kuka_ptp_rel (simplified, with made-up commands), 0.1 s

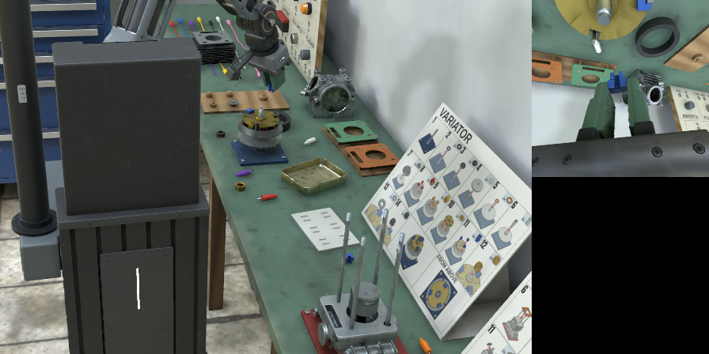R joints 54 20 112 -2 25 4, 345 -401 184, 22 -34 -91, 83 55 0, 17. Torso joints 483. Base. Camera -1361 121 946, 83 -25 -50, -26 -96 6

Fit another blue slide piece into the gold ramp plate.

PTP_REL {A1 1.75, A2 -2.18, A3 3.93, A4 7.05, A5 -0.66, A6 -13.20}
GRIP(0.0)
